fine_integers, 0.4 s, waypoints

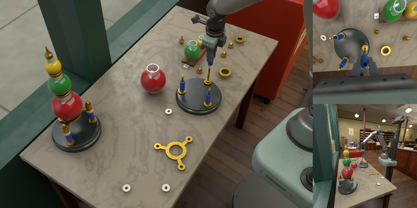R 499 7 182, 0 0 -100, 26 -97 0, 20. Base. Camera -106 814 1085, 49 -41 -77, -67 -74 -3
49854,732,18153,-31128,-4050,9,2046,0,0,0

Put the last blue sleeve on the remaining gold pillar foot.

49886,747,13793,-31126,-4044,2,33,10,-16,1
